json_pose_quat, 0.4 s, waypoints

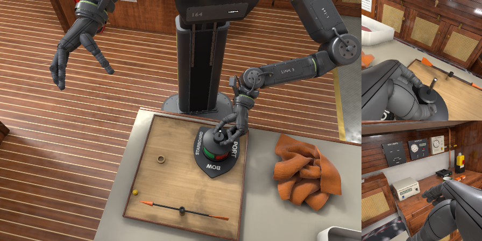R 482 -347 412, 74 22 -63, 35 -93 10, 81, tips 13 -10 103, 18 89 104, 3 90 105, -11 90 102, -24 88 86. L 486 -39 99, 30 -81 -51, -94 -35 1, 16, tips 15 -19 104, 13 -57 105, 5 -37 53, -9 -36 47, -19 -35 43. Base. Camera 878 -192 842, -53 5 -85, 11 99 -1
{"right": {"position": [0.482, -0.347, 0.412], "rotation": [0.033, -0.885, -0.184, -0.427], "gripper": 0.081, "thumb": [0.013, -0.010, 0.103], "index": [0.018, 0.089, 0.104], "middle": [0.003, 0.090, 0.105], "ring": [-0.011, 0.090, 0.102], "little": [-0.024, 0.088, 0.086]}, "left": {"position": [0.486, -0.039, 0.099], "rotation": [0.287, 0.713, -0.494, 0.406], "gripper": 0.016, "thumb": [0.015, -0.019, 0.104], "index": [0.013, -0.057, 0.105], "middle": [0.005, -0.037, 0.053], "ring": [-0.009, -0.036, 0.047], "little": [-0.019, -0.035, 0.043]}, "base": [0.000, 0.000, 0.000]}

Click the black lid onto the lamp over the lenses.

{"left": {"position": [0.485, -0.039, 0.082], "rotation": [0.288, 0.717, -0.492, 0.401], "gripper": 0.001, "thumb": [0.019, -0.060, 0.084], "index": [0.021, -0.018, 0.082], "middle": [0.005, -0.038, 0.053]}}
